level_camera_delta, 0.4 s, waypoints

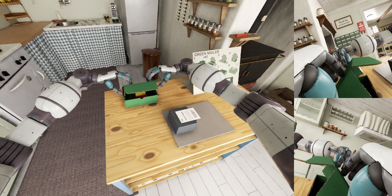R 47 450 591, -63 70 -34, -75 -66 2, 70, tips 22 13 154, 29 103 155, 5 103 154. L -143 452 547, 69 72 -4, -69 64 -33, 73, tips 21 -11 154, 30 -106 154, 6 -103 154. Base. Head -13 45. Camera 574, 0 71 70, 100 0 0

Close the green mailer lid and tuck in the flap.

R510511499499489501507t500497500i501506500m500503500 L491511495500510499504t500502499i500499500m500497500 B500500500
